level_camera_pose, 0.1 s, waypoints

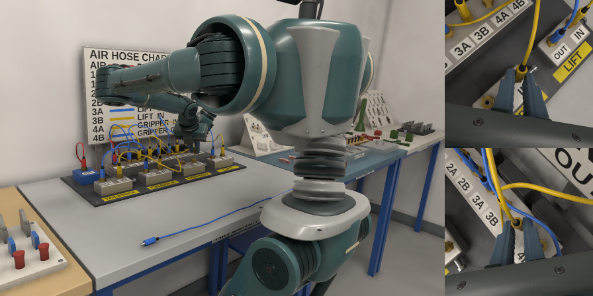R -120 317 1300, -55 83 -14, -25 0 97, 13. L -83 317 1162, 12 81 57, 98 -1 -19, 12. Base. Camera 408, 1 25 97, 100 -6 0
R470579575445583486475500597013 L479579541512581557598499481012 B500500500

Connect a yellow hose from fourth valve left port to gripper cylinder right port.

R470579575446583486475500597000 L479579541514575565598499480000 B500499500
